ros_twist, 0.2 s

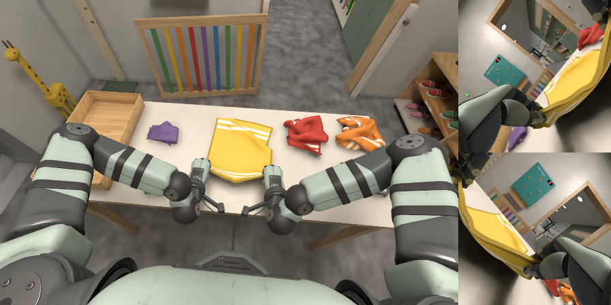R 425 -87 76, 49 3 -87, 87 3 49, 0, tips 12 34 105, 18 43 106, 2 43 106, -10 38 102. L 430 105 78, 50 -2 -87, -87 5 -50, 0, tips 12 -32 106, 17 -45 106, 2 -40 106, -11 -38 102. Base. Head 5 58. Camera 123 6 687, 52 5 -85, 9 -100 0

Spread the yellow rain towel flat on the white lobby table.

right_twist: {linear: {x: -0.096, y: 0.001, z: -0.088}, angular: {x: 0.00, y: 0.02, z: -0.02}}
right_gripper: {position: 0.000}
right_thumb: {thumb_x: 0.000, thumb_y: 0.000, thumb_z: 0.000}
right_index: {index_x: 0.000, index_y: 0.000, index_z: 0.000}
right_middle: {middle_x: 0.000, middle_y: 0.000, middle_z: 0.000}
right_ring: {ring_x: 0.000, ring_y: 0.000, ring_z: 0.000}
left_twist: {linear: {x: -0.096, y: 0.003, z: -0.084}, angular: {x: 0.00, y: 0.02, z: 0.00}}
left_gripper: {position: 0.000}
left_thumb: {thumb_x: 0.000, thumb_y: 0.000, thumb_z: 0.000}
left_index: {index_x: 0.000, index_y: 0.000, index_z: 0.000}
left_middle: {middle_x: 0.000, middle_y: 0.000, middle_z: 0.000}
left_ring: {ring_x: 0.000, ring_y: 0.000, ring_z: 0.000}
cmd_vel: {linear: {x: 0.000, y: 0.000}, angular: {z: 0.00}}
head: {pan: 0.00, tilt: 0.00}
